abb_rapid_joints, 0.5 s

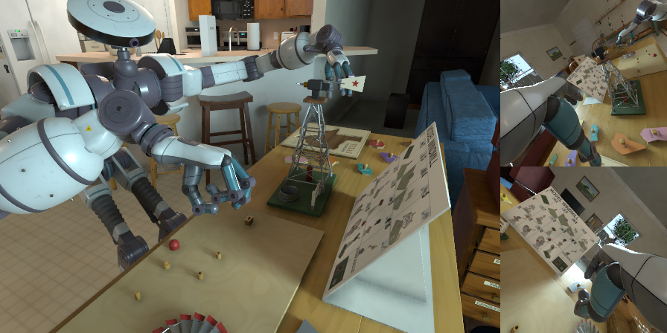R joints 98 56 -48 122 43 -71 32, 790 -210 176, 42 -6 -91, 85 38 37, 15, tips 24 33 133, 26 83 135, 8 54 93. L joints 119 87 -64 95 123 -65 -38, 685 528 256, 20 -21 -96, -68 67 -29, 119, tips 21 14 152, 30 -130 154, 6 -130 154. Torso joints 273. Camera 1108 -537 491, -56 71 -44, 79 61 -2
T_ROB_R: MoveAbsJ [98.2,55.6,-47.5,121.9,43.1,-70.6,31.9], vmax, fine, tool0;
T_ROB_R: g_MoveTo 15.2;
T_ROB_R: Set_thumb [24.4,33.3,133.2];
T_ROB_R: Set_index [25.8,83.3,135.0];
T_ROB_R: Set_middle [8.4,54.5,92.7];
T_ROB_L: MoveAbsJ [119.3,87.1,-63.6,94.8,123.5,-65.4,-38.3], vmax, fine, tool0;
T_ROB_L: g_MoveTo 119.0;
T_ROB_L: Set_thumb [21.5,13.6,151.9];
T_ROB_L: Set_index [29.9,-129.6,153.6];
T_ROB_L: Set_middle [5.8,-130.1,154.5];
Set_torso [273.5];

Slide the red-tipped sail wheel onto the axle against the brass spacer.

T_ROB_R: MoveAbsJ [96.0,59.7,-46.4,106.0,56.4,-68.3,26.2], vmax, fine, tool0;
T_ROB_R: g_MoveTo 15.4;
T_ROB_R: Set_index [25.9,83.2,134.9];
T_ROB_R: Set_middle [8.4,54.3,92.2];
T_ROB_L: MoveAbsJ [119.2,87.0,-63.6,94.8,123.5,-65.4,-38.3], vmax, fine, tool0;
